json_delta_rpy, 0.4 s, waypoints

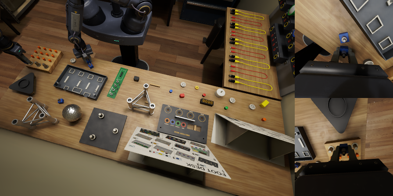R 477 -443 121, 0 0 -100, -6 -100 0, 25. L 310 -130 27, 0 0 -100, 62 -78 0, 25. Base. Camera 839 422 858, -39 -7 -92, -25 97 3

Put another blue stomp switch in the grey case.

{"right": {"position": {"x": -20.6, "y": 76.5, "z": -7.5}, "grip": 0.00}, "left": {"position": {"x": 17.0, "y": 29.3, "z": 59.6}, "rotation": {"roll": 0.0, "pitch": 0.0, "yaw": -6.8}, "grip": 0.00}}
